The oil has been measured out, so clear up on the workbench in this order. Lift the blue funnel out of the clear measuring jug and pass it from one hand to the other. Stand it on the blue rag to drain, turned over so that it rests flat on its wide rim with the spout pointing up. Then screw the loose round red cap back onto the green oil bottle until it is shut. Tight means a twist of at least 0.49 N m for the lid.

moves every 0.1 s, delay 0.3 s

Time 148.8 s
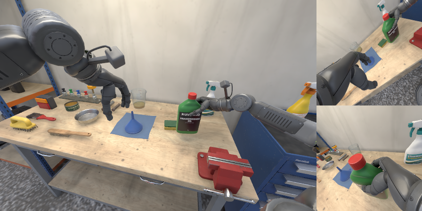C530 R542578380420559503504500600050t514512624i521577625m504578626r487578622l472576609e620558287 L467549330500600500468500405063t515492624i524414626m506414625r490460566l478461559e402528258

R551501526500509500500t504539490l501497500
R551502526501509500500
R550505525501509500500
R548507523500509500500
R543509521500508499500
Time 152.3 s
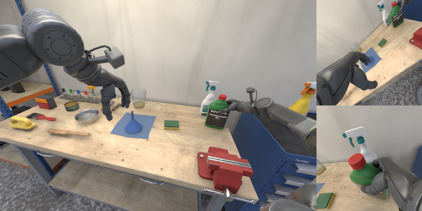C530 R594593408425560527533500594054t516509625i522578625m504578626r487578622l473576609e617560294 L467549330500600500468500405063t515492624i524414626m506414625r490460566l478461559e402528258

Rt500494499i500508500m500508499r500508500l500511500
Rt500496499i500506500m500506499r500506500l500508500
Rt499499500
Ri499502500m500502500r500502500l500503500
R501497498t499500500i499503500m500503500r500503500l500502500
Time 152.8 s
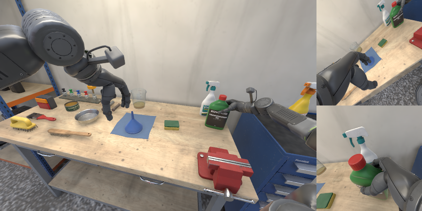C530 R594593408425560527533500594065t516505624i522585626m504585626r487585622l473586609e617560294 L467549330500600500468500405063t515492624i524414626m506414625r490460566l478461559e402528259

R503495497t500501500i500501500m500501500r500501500
R509491495t500498500i500503500m500503500r500503500l500504499
R514486493r500503500
R521480491
R525476489
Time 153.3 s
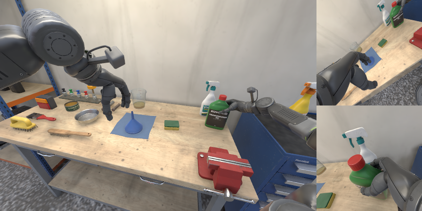C530 R595593408425560527533500594069t515505624i521588625m504588625r487589622l473589609e617560294 L467549330500600500468500405063t515492624i524414626m506414625r490460566l478461559e402528259

R529472488
R532468487
R532467487
R529470488
R522477491
